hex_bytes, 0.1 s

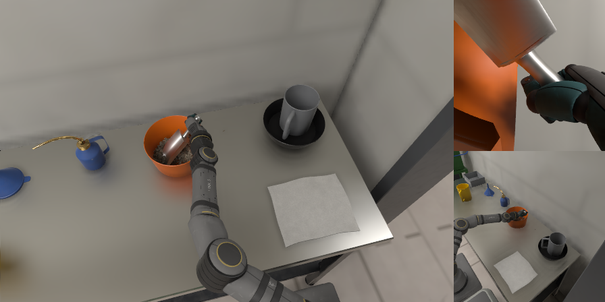R -82 854 661, 32 60 73, -68 -39 62, 0, tips 34 70 71, 16 34 53, 3 38 58. Camera 963, 0 84 54, 100 0 0

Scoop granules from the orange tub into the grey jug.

80280C81276281483EFFF800800800800800800800800800
